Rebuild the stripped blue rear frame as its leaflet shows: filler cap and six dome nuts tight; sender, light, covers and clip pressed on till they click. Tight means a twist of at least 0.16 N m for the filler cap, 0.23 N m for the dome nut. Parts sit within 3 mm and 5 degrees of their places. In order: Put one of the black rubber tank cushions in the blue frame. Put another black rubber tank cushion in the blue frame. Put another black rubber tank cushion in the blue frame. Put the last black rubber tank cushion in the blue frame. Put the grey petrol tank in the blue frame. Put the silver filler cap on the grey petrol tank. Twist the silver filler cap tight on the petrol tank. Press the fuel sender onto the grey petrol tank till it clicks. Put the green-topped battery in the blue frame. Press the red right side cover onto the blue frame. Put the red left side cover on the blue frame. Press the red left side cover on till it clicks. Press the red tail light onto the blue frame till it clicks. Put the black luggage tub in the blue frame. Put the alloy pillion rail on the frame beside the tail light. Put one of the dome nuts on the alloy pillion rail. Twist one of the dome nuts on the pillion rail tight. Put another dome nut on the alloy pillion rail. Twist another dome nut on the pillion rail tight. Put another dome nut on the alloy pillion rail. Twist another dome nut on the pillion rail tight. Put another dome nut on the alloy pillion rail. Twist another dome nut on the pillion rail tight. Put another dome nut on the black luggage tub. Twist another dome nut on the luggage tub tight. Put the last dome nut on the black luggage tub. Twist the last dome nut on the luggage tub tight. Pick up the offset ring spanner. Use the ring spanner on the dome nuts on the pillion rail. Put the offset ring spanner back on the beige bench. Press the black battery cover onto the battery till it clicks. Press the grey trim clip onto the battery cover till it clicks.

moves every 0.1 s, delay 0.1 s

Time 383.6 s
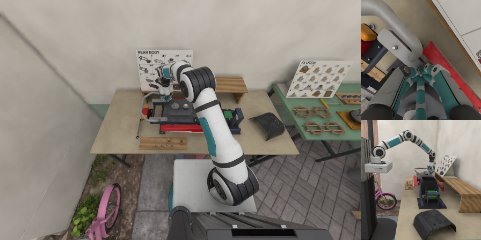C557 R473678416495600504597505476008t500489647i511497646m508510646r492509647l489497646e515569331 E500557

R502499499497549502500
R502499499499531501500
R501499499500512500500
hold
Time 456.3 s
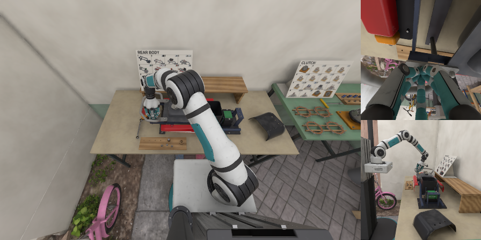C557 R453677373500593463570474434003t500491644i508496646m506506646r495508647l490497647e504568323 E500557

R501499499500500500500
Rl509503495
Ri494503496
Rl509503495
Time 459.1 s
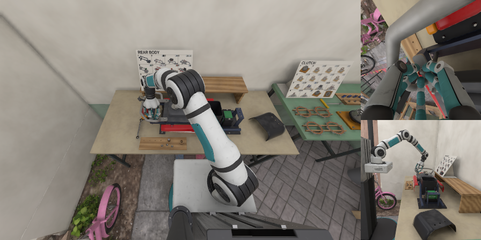C557 R453677372499593463596511524020t500482647i518494646m511515647r489515647l486494645e504567323 E500557

R502500498501451519500
R501499498501452520500l495500502
R501499499500452520500
R501499500500452520500l500499500
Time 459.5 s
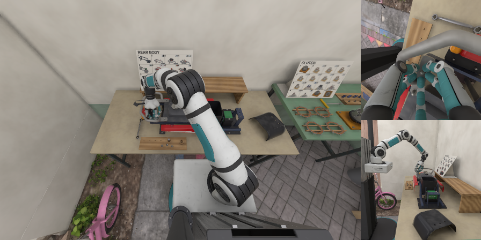C557 R453677372499593463551533580020t500482647i518494646m511515646r489515647l482495647e504567323 E500557

R501499500500452519500
R501499499501451519500
R501499499501451520500l501500500
R501499499500452520500
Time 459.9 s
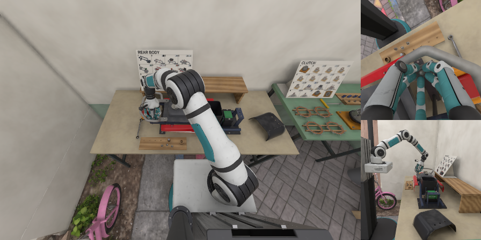C557 R453677372499593463476536590020t500482647i518494646m511515646r489515647l482494647e504567323 E500557

R501499499500452519500
R501499499500452519500
R501499499500451520500
R501499498500451520500i501498501
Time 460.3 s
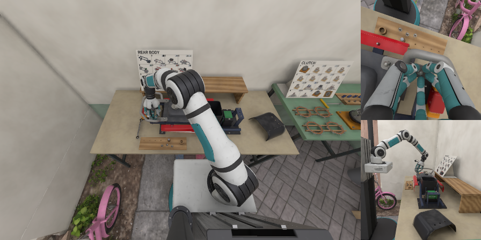C557 R453677372499593462415519550020t500482647i516496645m511515646r489515647l483494647e504567323 E500557

R501499498501452520500
R501499498501452519500i503497502
R502499498501451519500i503498502
R501499498500451520500
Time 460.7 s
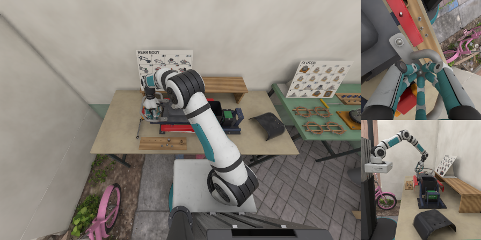C557 R453677372499593463402492481020t500482647i517494646m511515646r489515647l483494647e504567323 E500557

R501499499500452520500i500501500
R501499499500452519500m501500501
R501499498501452519500m503501502
R501499498501451520500
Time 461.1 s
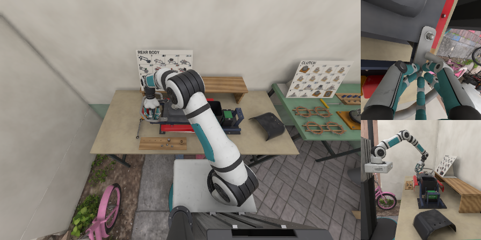C557 R453677372499593462444468423018t500482647i518495647m508513645r489515647l483494647e504567323 E500557

R502501498500451520500m504502502
R501503498500452520500m503502501
R501502499501464515500m500501500
R501500499501483507500
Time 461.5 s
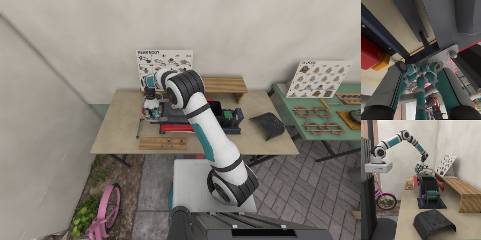C557 R453678372499593462516463409020t500483646i518495647m512515647r489514646l483494647e504568323 E500557

hold
hold
Rt500501501i497501500m498497500r502500501l502501500
Rt500504501i494501500m497495500r503498501l505502500
Rm496495500r503497501l505502500
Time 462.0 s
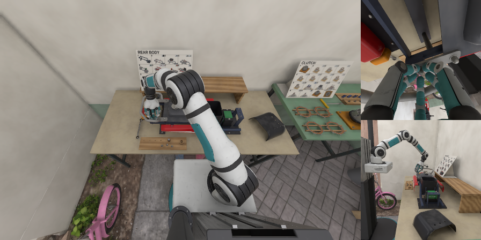C557 R453678372499593463524464410018t500483646i517495647m511515647r490513646l483494647e504567323 E500557

R501499499t500499500i494502500m496495500r504496500l506502500
Rt500499499i499501499m496495499r504495499l506502499
Rm496494499r504495499l506502499
Rm498497500r505493501l501500499
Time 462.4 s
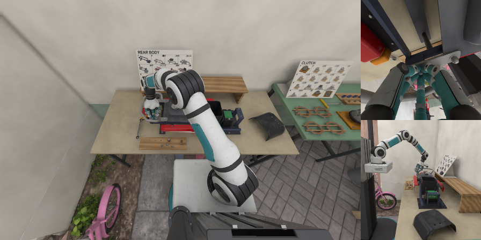C557 R453678372499593463524464410010t500485647i513496648m507510648r493510648l488496648e504567323 E500557

Ri497501499m498497498r505493501l503501498
Rt500505498i491503496m494492494r505493494l509504495
Rt500509495i485505492m491488490r508488487l515505491
R501500500500505498500t500511494i483505489m489486489r510486484l517506489
